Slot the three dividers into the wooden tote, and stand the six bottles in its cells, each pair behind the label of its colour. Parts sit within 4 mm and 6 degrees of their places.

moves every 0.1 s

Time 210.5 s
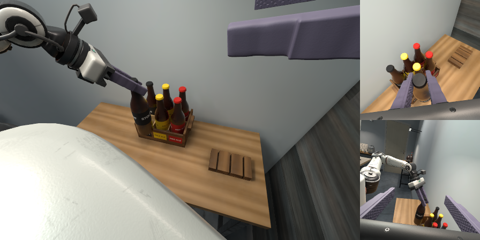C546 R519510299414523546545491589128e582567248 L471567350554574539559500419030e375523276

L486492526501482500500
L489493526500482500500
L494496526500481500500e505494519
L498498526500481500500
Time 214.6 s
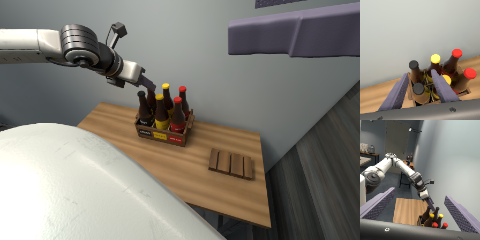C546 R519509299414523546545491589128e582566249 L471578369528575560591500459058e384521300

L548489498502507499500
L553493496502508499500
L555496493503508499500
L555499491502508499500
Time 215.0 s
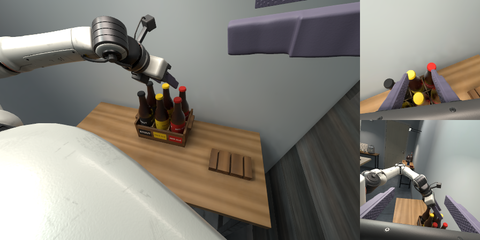C546 R519509299414523546545491589128e582566249 L494574367535573559586500449058e396537320

L554500490501507499500e548533537
L554500489501507499500
L553499489501507499500
L549499489501506499500
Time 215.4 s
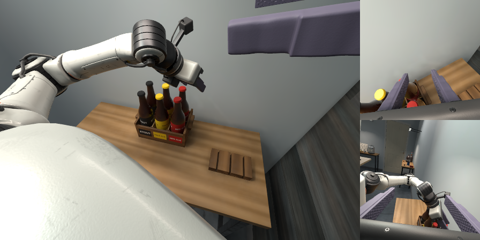C546 R519509299414523546545491589128e582566249 L517574362542572556580500440058e419550334

L539499491501504499500
L527499494
L513499498500501500500
L504499500
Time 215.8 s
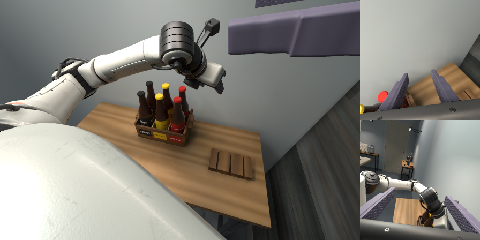C546 R519509299414523546545491589128e582566249 L530574360544571555577500437058e432554338

L500500500
hold
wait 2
L499500501
hold
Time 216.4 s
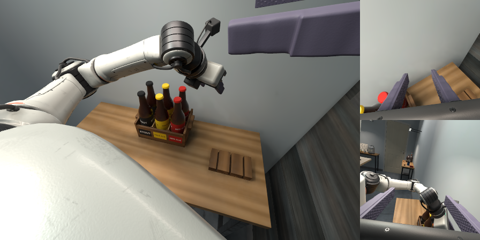C546 R519509299414523546545491589128e582566249 L530574360545571555577500437058e432554338

hold
hold
hold
hold
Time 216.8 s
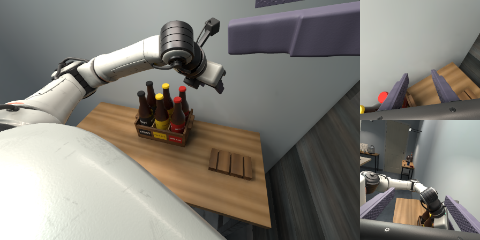C546 R519509299414523546545491589128e582566249 L530574360545571555577500437058e432554338

hold
hold
hold
hold
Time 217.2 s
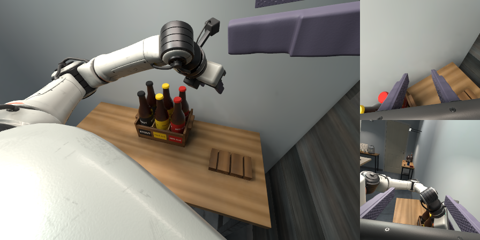C546 R519509299414523546545491589128e582566249 L530574360545571555577500437058e432554338

done
